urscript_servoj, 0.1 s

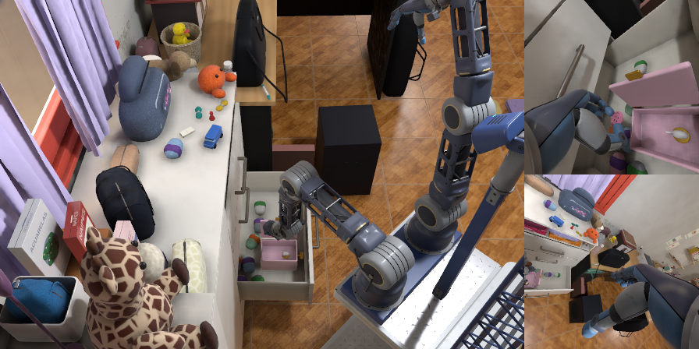R joints 11 0 -14 35 16 110 -15, 485 -204 1135, 0 0 -100, 100 0 0, 81, tips 13 -10 103, 18 89 104, 3 90 105, -11 90 102. L joints -3 78 0 101 3 -36 0, 708 100 210, 0 0 -100, -100 1 0, 11, tips 15 -23 91, 15 -55 93, 5 -38 53, -8 -37 47. Torso joints 377. Camera -61 813 1885, 48 -42 -77, -69 -72 -3
servoj([0.1881, 0.0087, -0.2479, 0.6087, 0.2743, 1.9128, -0.2604]) # right
rq_move(0) # right
set_thumb([0.013, -0.010, 0.103]) # right
set_index([0.018, 0.089, 0.104]) # right
set_middle([0.003, 0.090, 0.105]) # right
set_ring([-0.011, 0.090, 0.102]) # right
servoj([-0.0572, 1.3682, -0.0026, 1.7586, 0.0525, -0.6315, -0.0032]) # left
rq_move(221) # left
set_thumb([0.015, -0.023, 0.091]) # left
set_index([0.015, -0.055, 0.093]) # left
set_middle([0.005, -0.038, 0.053]) # left
set_ring([-0.008, -0.037, 0.047]) # left
set_torso([0.377])

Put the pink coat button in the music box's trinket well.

servoj([0.1878, 0.0080, -0.2475, 0.6105, 0.2735, 1.9118, -0.2604]) # right
servoj([-0.0555, 1.4861, -0.0023, 1.6491, 0.0505, -0.6409, -0.0023]) # left
rq_move(255) # left
set_thumb([0.014, -0.034, 0.086]) # left
set_index([0.017, -0.041, 0.085]) # left
set_ring([-0.008, -0.037, 0.046]) # left
